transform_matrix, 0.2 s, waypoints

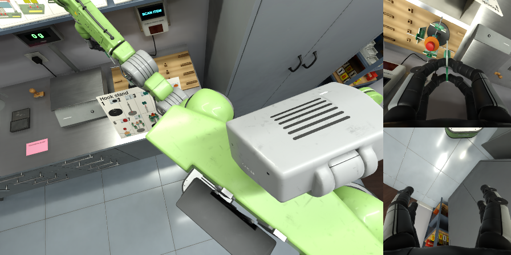R 578 -210 143, 0 0 -100, 0 100 0, 126, tips 18 -74 147, 18 74 147, -18 74 147, -18 -74 147. L 122 806 410, 4 13 -99, -96 28 0, 0, tips 19 6 146, 18 -7 146, -18 -6 146, -18 7 146. Base. Camera -86 114 1032, 23 21 -95, 62 -78 -2
right matrix: -1.000 0.000 -0.002 0.578 0.000 1.000 0.000 -0.210 0.002 0.000 -1.000 0.143; gripper: 0.126; thumb: 0.018 -0.074 0.147; index: 0.018 0.074 0.147; middle: -0.018 0.074 0.147; ring: -0.018 -0.074 0.147
left matrix: -0.272 -0.961 0.041 0.122 -0.952 0.275 0.131 0.806 -0.137 -0.004 -0.991 0.410; gripper: 0.000; thumb: 0.019 0.006 0.146; index: 0.018 -0.007 0.146; middle: -0.018 -0.006 0.146; ring: -0.018 0.007 0.146
base: 0.000 0.000 0.000

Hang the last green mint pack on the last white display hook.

right matrix: -1.000 0.000 -0.002 0.579 0.000 1.000 0.000 -0.210 0.002 0.000 -1.000 0.143
left matrix: -0.389 -0.920 0.051 0.097 -0.911 0.392 0.126 0.837 -0.136 0.003 -0.991 0.376; thumb: 0.019 -0.021 0.129; index: 0.018 0.031 0.119; middle: -0.018 0.030 0.120; ring: -0.018 -0.029 0.121
